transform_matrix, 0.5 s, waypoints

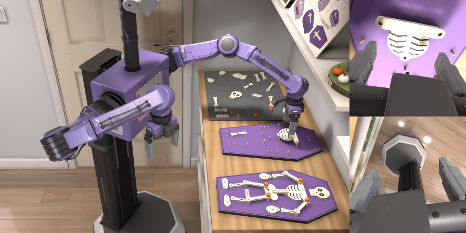R 343 -268 286, 0 0 -100, -38 -93 0, 94. L 652 328 95, 1 0 -100, 44 -90 0, 94. Base. Camera 866 -1117 1146, -39 71 -59, 88 48 -1
right matrix: 0.926 -0.379 0.002 0.343 -0.379 -0.926 -0.001 -0.268 0.002 0.000 -1.000 0.286; gripper: 0.094
left matrix: 0.896 0.444 0.011 0.652 0.444 -0.896 0.003 0.328 0.012 0.002 -1.000 0.095; gripper: 0.094
base: 0.000 0.000 0.000

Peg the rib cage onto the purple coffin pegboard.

right matrix: 0.926 -0.379 0.002 0.343 -0.379 -0.926 -0.001 -0.267 0.002 0.000 -1.000 0.286
left matrix: 0.893 0.444 0.069 0.652 0.443 -0.896 0.033 0.327 0.076 0.001 -0.997 0.050
